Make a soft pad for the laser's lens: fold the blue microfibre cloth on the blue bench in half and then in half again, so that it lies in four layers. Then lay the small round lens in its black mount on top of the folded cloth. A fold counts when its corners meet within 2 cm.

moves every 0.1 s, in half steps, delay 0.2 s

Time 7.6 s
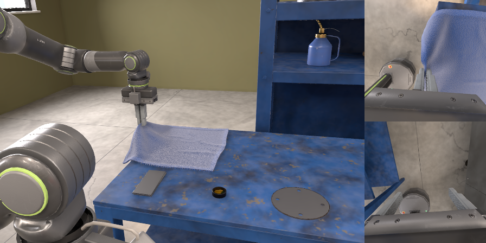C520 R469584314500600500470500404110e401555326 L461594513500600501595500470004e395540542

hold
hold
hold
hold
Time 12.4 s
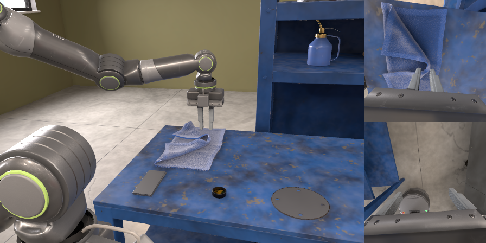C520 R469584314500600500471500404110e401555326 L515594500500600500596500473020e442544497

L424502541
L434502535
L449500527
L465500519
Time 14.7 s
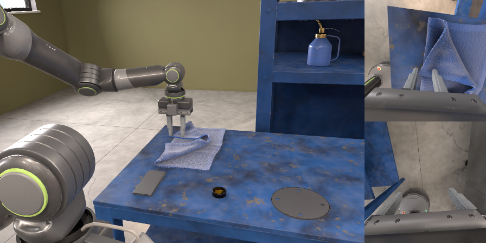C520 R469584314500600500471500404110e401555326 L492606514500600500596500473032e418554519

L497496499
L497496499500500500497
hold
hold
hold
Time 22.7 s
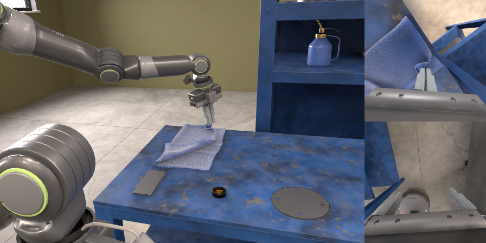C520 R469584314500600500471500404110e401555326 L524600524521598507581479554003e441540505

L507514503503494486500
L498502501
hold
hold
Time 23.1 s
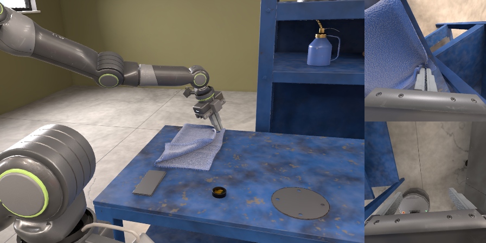C520 R469584314500600500471500404110e401555326 L531606526535593513571465561003e440543503

L495498496500500500517
hold
hold
hold
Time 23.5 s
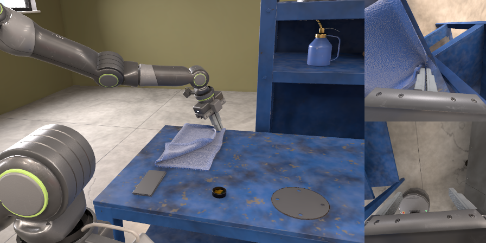C520 R469584314500600500471500404110e401555326 L531606526535593513571465561003e440543503

hold
L494498499
L496496501
L504484509502500496500
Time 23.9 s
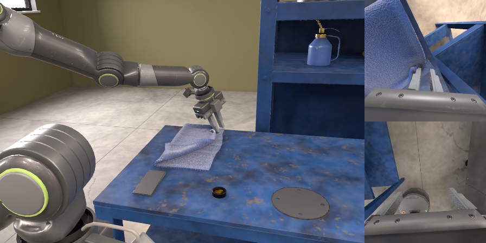C520 R469584314500600500471500404110e401555326 L531606526535593513571465561019e440543503

L510468518504500492500
L500444510501500497500
L483432497497504507503
L463452477499520513500
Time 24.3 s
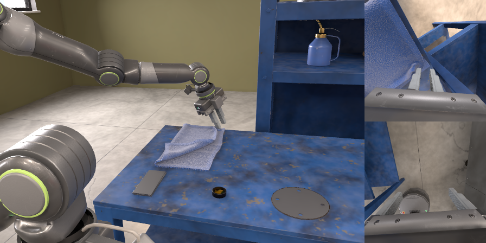C520 R469584314500600500471500404110e401555326 L533602528538592514570462561020e440542504

L443480461502538518505
L428496450503546519500
L418498442502546521507
L414500440502546521500
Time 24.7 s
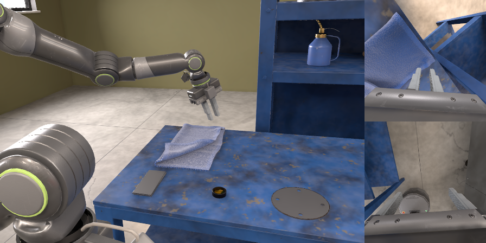C520 R469584314500600500471500404110e401555326 L524594523530595508584470546021e435543511

L415500439502546521500
L414502437502546521500
L414502437502546521504
L419500441501546519500
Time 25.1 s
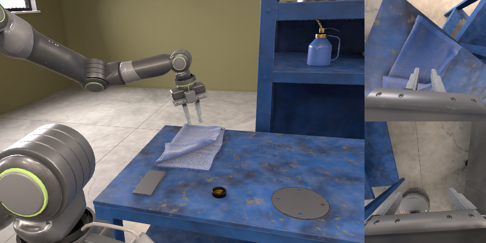C520 R469584314500600500470500404110e401555326 L506594510517599502598483513027e425550516

L425500447501542519500
L440500458500532514500
L457500469500522510500
L476500482500512507500
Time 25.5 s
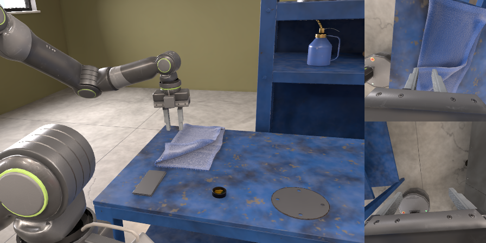C520 R469584314500600500471500404110e401555326 L489594498504600500598496481031e419555517

hold
L499498498500500500500
hold
L496500498500500500504
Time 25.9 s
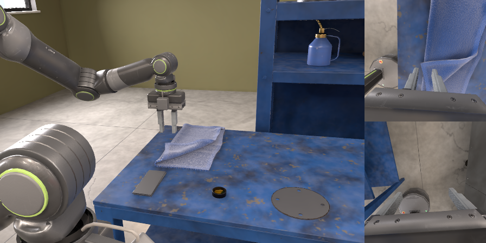C520 R469584314500600500471500404110e401555326 L486595495500600500596500473031e417557516

L496512498
L498526497500500500506
L497536495
L497540495
L498536497
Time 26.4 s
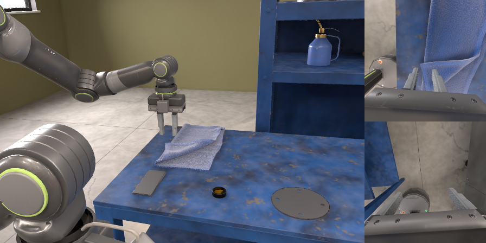C520 R469584314500600500471500404110e401555326 L486598495500600500596500473037e417559515

L497526499
L497512499
L496502498
hold
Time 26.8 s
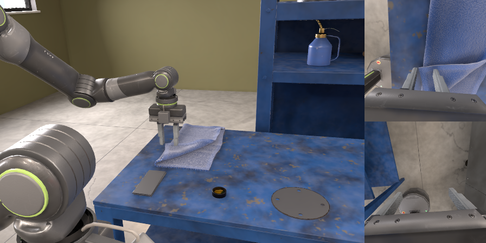C520 R469584314500600500471500404110e401555326 L486606494500600500596500473037e415562512

L497498499500500500490
L497498499500500500490
L497498499499500498490
hold
hold
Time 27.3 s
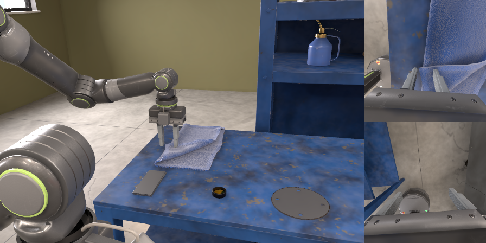C520 R469584314500600500471500404110e401555326 L486607494500600500596500473037e415563512

L499498498500500500496
hold
L496498498
hold
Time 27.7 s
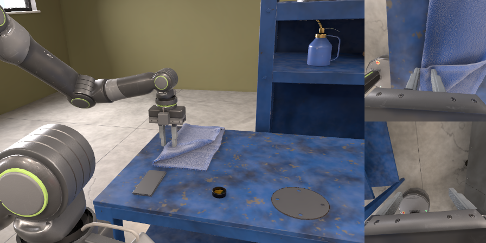C520 R469584314500600500471500404110e401555326 L486607494500600499596499473027e415563513

hold
hold
hold
L497496499502500499490
L499494498502500499490
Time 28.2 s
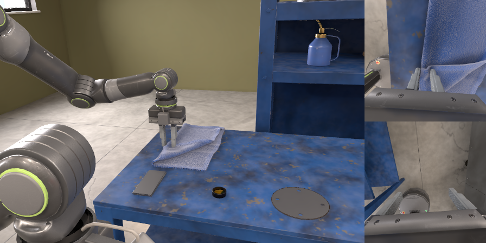C520 R469584314500600500471500404110e401555326 L486607494500600499596499473023e415563513

L501492497500500500497
hold
hold
L497496499500500500494
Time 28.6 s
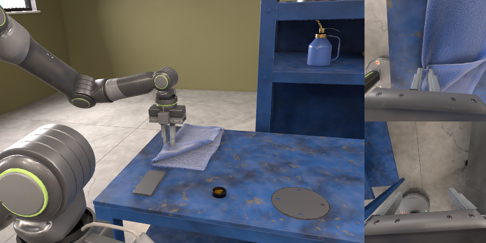C520 R469584314500600500471500404110e401555326 L486606494501600500596499473013e415562512

L497496499500500500495
hold
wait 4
L499482496
L499470496
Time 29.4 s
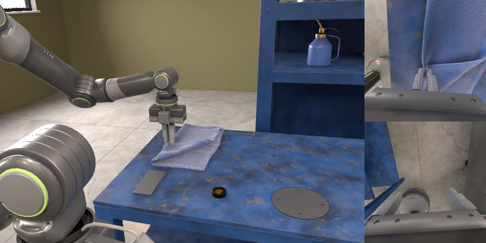C520 R469584314500600500471500404110e401555326 L486605494500600500596500473008e415562512

L499478496
hold
L497496499
hold
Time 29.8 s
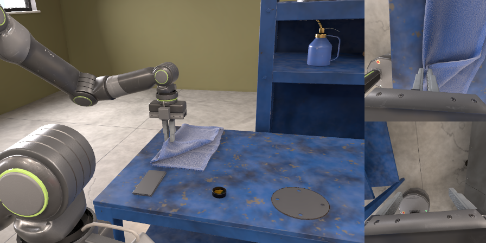C520 R469584314500600500471500404110e401555326 L486602493500600500596499473008e416561513

L497498499
L496510501
L495520503500500500522
L495514503
L496504501
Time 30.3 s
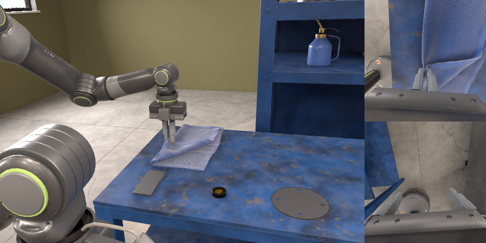C520 R469584314500600500471500404110e401555326 L486603494500600500596500473008e416561513

hold
hold
hold
hold
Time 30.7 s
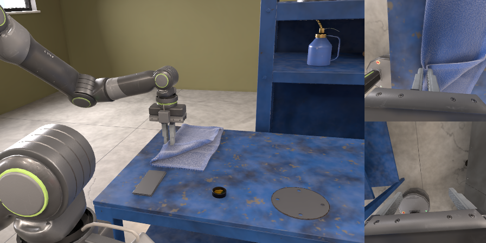C520 R469584314500600500471500404110e401555326 L486605494500600500596500473017e415562513

hold
L499494498
L497484499
L497472499500500500504
L496468498
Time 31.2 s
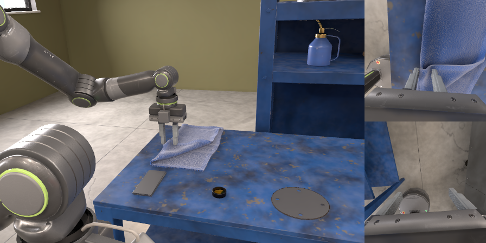C520 R469584314500600500471500404110e401555326 L486605494500600500596500473030e416562513

L496470498
L497482499
hold
hold
